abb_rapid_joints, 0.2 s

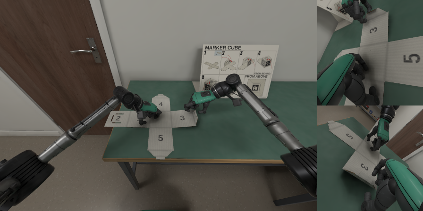R joints 55 35 -33 71 92 -85 -72, 562 -178 824, 1 17 -99, 2 99 17, 27, tips 16 18 106, 16 76 108, 6 43 74, -10 40 66, -21 39 60. L joints 51 29 -47 97 55 -73 -10, 525 44 800, -4 5 -100, -56 83 7, 27, tips 16 -18 107, 16 -76 108, 6 -44 74, -10 -41 66, -21 -39 60. Torso joints 206. Base. Head 0 34. Camera 160 0 1259, 72 0 -69, 0 -100 0
T_ROB_R: MoveAbsJ [55.0,34.6,-33.2,71.1,91.8,-85.5,-72.4], vmax, fine, tool0;
T_ROB_R: g_MoveTo 27.3;
T_ROB_R: Set_thumb [15.7,17.6,106.3];
T_ROB_R: Set_index [16.1,76.5,107.7];
T_ROB_R: Set_middle [6.3,43.4,73.9];
T_ROB_R: Set_ring [-9.9,40.2,66.1];
T_ROB_R: Set_little [-21.4,38.9,59.8];
T_ROB_L: MoveAbsJ [50.6,28.9,-46.7,97.2,54.6,-72.6,-10.1], vmax, fine, tool0;
T_ROB_L: g_MoveTo 27.3;
T_ROB_L: Set_thumb [16.2,-17.8,106.7];
T_ROB_L: Set_index [16.1,-76.4,107.5];
T_ROB_L: Set_middle [6.1,-43.6,74.0];
T_ROB_L: Set_ring [-9.7,-40.6,65.9];
T_ROB_L: Set_little [-21.4,-39.3,59.5];
Set_torso [206.4];
Set_base [0.0,0.0,0.0];
Set_head [0.1,33.9];

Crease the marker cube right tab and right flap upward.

T_ROB_R: MoveAbsJ [55.2,34.4,-33.4,70.6,91.6,-85.5,-72.5], vmax, fine, tool0;
T_ROB_R: Set_thumb [15.4,17.7,106.2];
T_ROB_R: Set_index [15.9,76.7,107.2];
T_ROB_R: Set_middle [6.3,43.4,74.0];
T_ROB_R: Set_ring [-9.9,40.3,65.8];
T_ROB_R: Set_little [-20.9,39.1,59.5];
T_ROB_L: MoveAbsJ [50.7,28.2,-47.6,95.7,54.1,-72.9,-10.2], vmax, fine, tool0;
T_ROB_L: g_MoveTo 33.5;
T_ROB_L: Set_index [13.1,-89.4,111.5];
T_ROB_L: Set_middle [6.1,-43.7,74.1];
T_ROB_L: Set_little [-21.1,-39.4,59.5];
Set_head [0.2,33.9];
